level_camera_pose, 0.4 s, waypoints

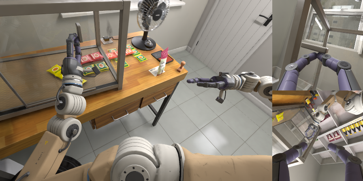R 274 352 362, -99 -1 -15, 13 -60 -79, 45, tips 0 -31 146, 0 31 147. L -175 290 460, -11 -41 91, 9 90 42, 0, tips 0 6 145, 0 -7 146. Camera 674, 11 76 64, 99 -14 0
R568588341401499485513440421045t500500500i500500500 L456573365489459591509590542000t500500500i500500500

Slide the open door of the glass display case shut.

R569588341401499485513440421045 L471572373506465594511593534000t500498499i500504498
